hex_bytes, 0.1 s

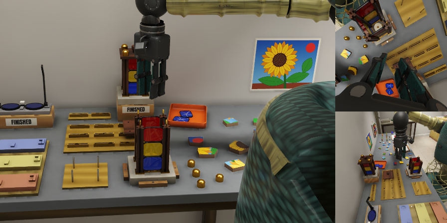R -29 439 1167, 0 100 -1, -78 0 62, 32. Base. Camera 1426, 1 40 92, 100 -3 0

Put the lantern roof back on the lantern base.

7498BA87E80B7F8665B64800800800
